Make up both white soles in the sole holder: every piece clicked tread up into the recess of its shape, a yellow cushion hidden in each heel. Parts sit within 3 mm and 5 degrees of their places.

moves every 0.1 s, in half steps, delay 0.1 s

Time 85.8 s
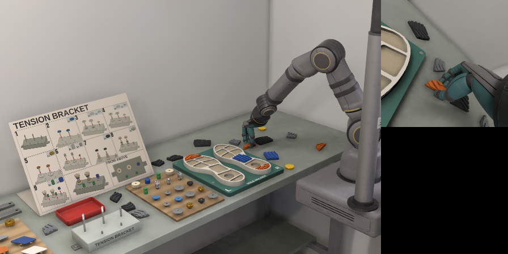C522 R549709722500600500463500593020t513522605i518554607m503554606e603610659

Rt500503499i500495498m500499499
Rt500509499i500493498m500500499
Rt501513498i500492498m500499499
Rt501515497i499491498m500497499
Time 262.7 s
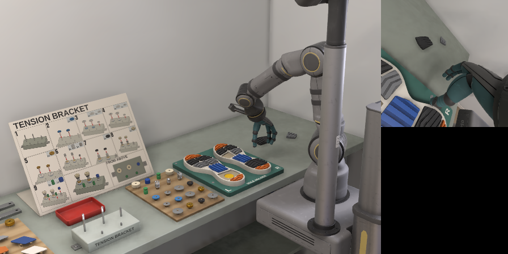C522 R559693689492599494578510561058t513505605i517575606m503576605e589602625

R605502634507482495500
R603504633507484495500
R603508633507484495500i499500500
R602510632507484495500
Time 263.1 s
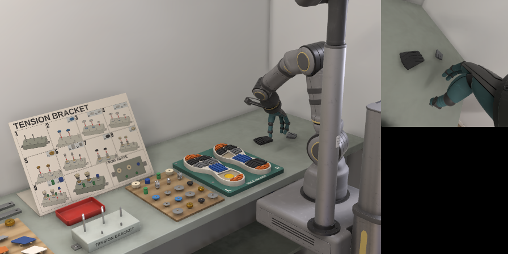C522 R575693710495600495573507568058t513504605i518575606m503575605e586604630

R598516626507484495500
R590520615507486495500
R572528592506488496500
R553530569
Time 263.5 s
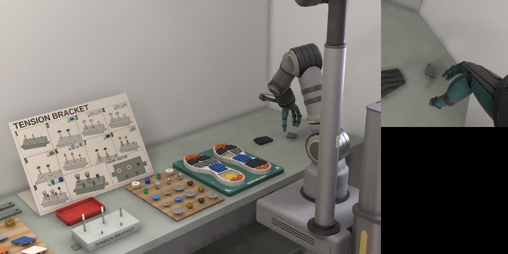C522 R590695729499600498567503574058t513504605i517575606m503575605e581608641

R530526542503494499500
hold
R504506509
hold
